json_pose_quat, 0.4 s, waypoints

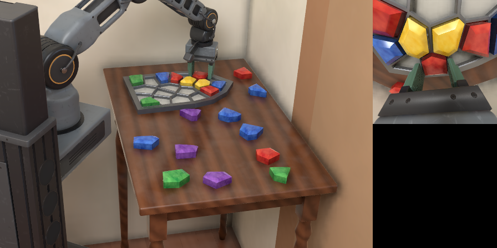R 590 -213 811, 0 -1 -100, -13 99 -1, 53. Base. Camera -1126 -833 1680, 81 31 -50, 38 -93 3
{"arm": {"position": [0.590, -0.213, 0.811], "rotation": [0.001, -0.066, 0.998, -0.004], "gripper": 0.053}, "base": [0.000, 0.000, 0.000]}

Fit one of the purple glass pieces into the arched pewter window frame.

{"arm": {"position": [0.574, -0.217, 0.846], "rotation": [0.002, -0.062, 0.998, -0.005], "gripper": 0.067}}
